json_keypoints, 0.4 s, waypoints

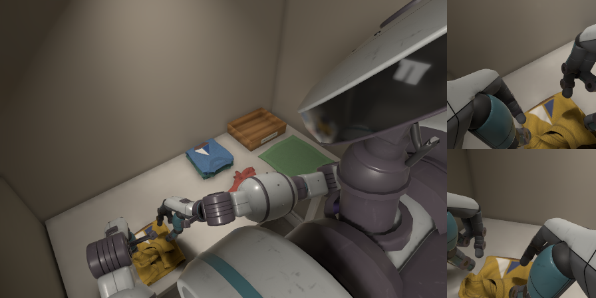R 510 127 891, 13 49 -86, 99 -7 11, 24, tips 21 27 153, 22 89 155, 9 55 93. L 528 236 892, 6 -14 -99, -100 5 -7, 1, tips 22 -43 152, 24 -73 154, 9 -54 92. Base. Camera 0 269 1701, 58 -45 -68, -62 -78 -2
{"right": {"points": [494.8, 68.0, 994.6, 488.6, 128.4, 888.8, 532.2, 125.3, 893.7], "thumb": [21.5, 27.4, 153.0], "index": [22.2, 89.0, 154.7], "middle": [8.8, 54.6, 93.1]}, "left": {"points": [520.8, 253.4, 1010.1, 518.0, 236.8, 890.8, 538.6, 235.8, 892.3], "thumb": [22.0, -42.6, 152.5], "index": [24.2, -73.0, 154.3], "middle": [8.6, -54.4, 92.3]}, "base": [0.0, 0.0, 0.000]}

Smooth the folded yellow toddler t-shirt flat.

{"right": {"points": [526.8, 68.9, 992.9, 503.3, 130.9, 887.2, 571.3, 126.2, 891.3], "thumb": [21.2, 9.9, 153.1], "index": [21.5, 105.8, 154.7]}, "left": {"points": [564.3, 247.8, 1010.5, 552.2, 232.2, 891.6, 573.7, 231.2, 891.5], "thumb": [20.9, -41.2, 153.5], "index": [23.7, -74.6, 155.2], "middle": [8.6, -53.9, 91.7]}, "base": [-0.2, -0.1, 0.000]}
